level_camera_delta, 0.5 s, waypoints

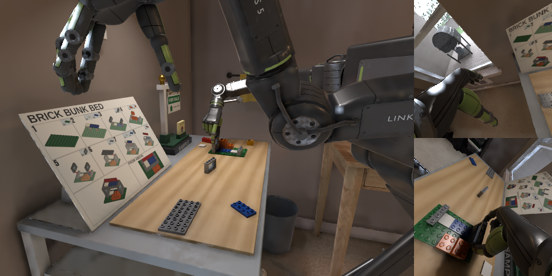R 36 278 981, -1 100 -1, -32 -1 -95, 38, tips 16 11 125, 16 83 126, 7 45 63, -10 43 56, -22 41 51. L -101 11 300, 0 100 0, 100 0 9, 96, tips 15 12 123, 21 -106 124, 4 -106 125, -13 -107 122, -28 -104 102. Base. Camera 348, 0 27 96, 100 0 0

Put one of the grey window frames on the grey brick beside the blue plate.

R502512502500501500485t504532493i501469493m500500500r500500500l501499501 L501500501 B500500500
